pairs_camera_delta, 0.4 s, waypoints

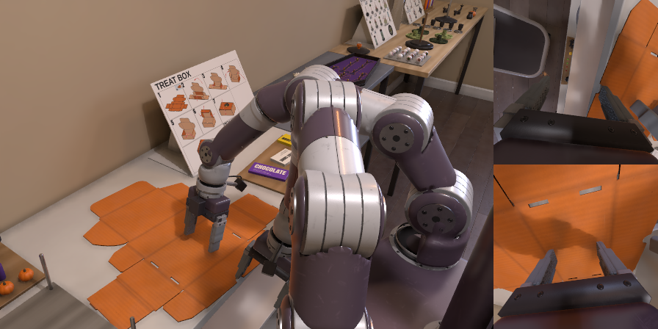R -109 176 1019, -19 91 36, 74 38 -56, 76. L 30 264 918, -33 80 50, -79 -52 32, 94. Base. Camera 1526, 4 -84 -53

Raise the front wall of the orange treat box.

R: position x=+0 y=+0 z=+0 | L: position x=-12 y=-6 z=+6 | base forward=+0 left=+0 turn_left=+0.0
